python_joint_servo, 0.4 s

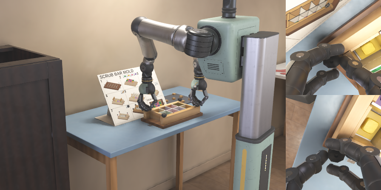R joints 83 59 -111 131 -72 -21 140, 343 -266 920, 1 -1 -100, 94 34 0, 26, tips 0 -17 145, 23 -2 140, 0 26 147, -23 -6 140. L joints 100 -5 -134 80 -48 18 -144, 532 -19 919, -1 1 -100, -78 -62 0, 24, tips 0 18 144, 23 6 139, 0 -24 148, -23 4 140. Torso joints 845. Base. Camera -780 1721 1638, 59 -76 -28, -79 -61 -1
right.servo_j([1.449, 1.024, -1.942, 2.281, -1.253, -0.367, 2.439])
right.gripper.move(0.026)
right.move_thumb(0.000, -0.017, 0.145)
right.move_index(0.023, -0.002, 0.140)
right.move_middle(0.000, 0.026, 0.147)
right.move_ring(-0.023, -0.006, 0.140)
left.servo_j([1.750, -0.088, -2.333, 1.392, -0.830, 0.311, -2.519])
left.gripper.move(0.024)
left.move_thumb(0.000, 0.018, 0.144)
left.move_index(0.023, 0.006, 0.139)
left.move_middle(0.000, -0.024, 0.148)
left.move_ring(-0.023, 0.004, 0.140)
torso.move(0.845)
base.move(0.000, 0.000, 0.000)

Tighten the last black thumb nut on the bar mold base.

right.servo_j([1.448, 1.021, -1.941, 2.280, -1.249, -0.369, 2.437])
right.gripper.move(0.038)
right.move_thumb(0.000, -0.024, 0.144)
right.move_index(0.023, 0.016, 0.144)
right.move_middle(0.000, 0.034, 0.147)
right.move_ring(-0.023, 0.012, 0.144)
left.servo_j([1.750, -0.087, -2.333, 1.390, -0.831, 0.312, -2.516])
left.gripper.move(0.038)
left.move_thumb(0.000, 0.027, 0.144)
left.move_index(0.023, -0.012, 0.143)
left.move_middle(0.000, -0.031, 0.147)
left.move_ring(-0.023, -0.014, 0.144)
